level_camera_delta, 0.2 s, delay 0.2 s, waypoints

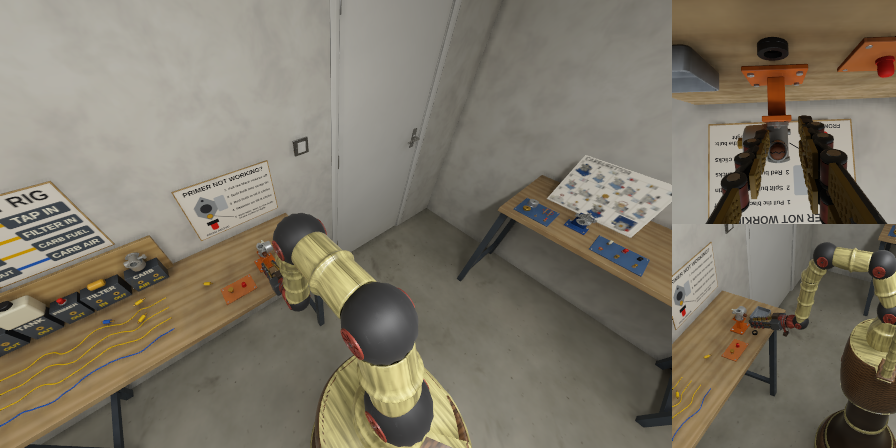R -288 879 603, -57 35 74, -79 0 -61, 30. Base. Camera 1841, 0 71 70, 100 0 0

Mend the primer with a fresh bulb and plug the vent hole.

R496489515526503520500 B500499501
